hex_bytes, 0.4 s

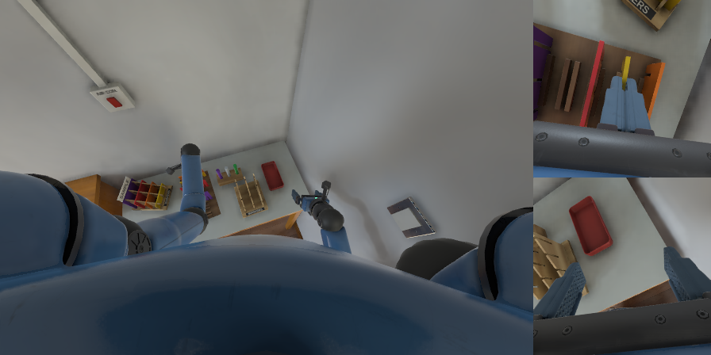R 168 721 273, -14 73 67, 99 16 4, 94. L -411 835 395, -39 91 -15, -46 -6 89, 4. Base. Camera 924, 0 90 44, 100 0 0

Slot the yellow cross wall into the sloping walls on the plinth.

8008008008008008000007BF68C4E37E37252F7FFF800800800
